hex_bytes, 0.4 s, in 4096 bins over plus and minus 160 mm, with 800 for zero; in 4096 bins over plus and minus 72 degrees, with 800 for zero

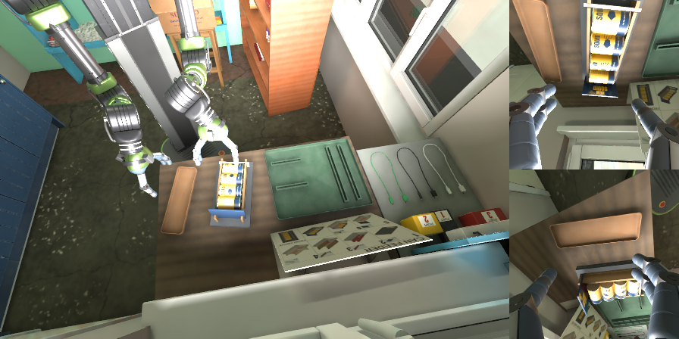R -360 712 330, 19 98 -8, 14 6 99, 110, tips 0 -64 145, 12 63 147, -12 63 147. L -151 665 367, -3 91 -41, 100 1 -6, 110, tips 0 64 145, 12 -63 147, -12 -63 147. Base. Camera 1734, -3 90 44, 100 4 0

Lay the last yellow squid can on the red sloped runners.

done
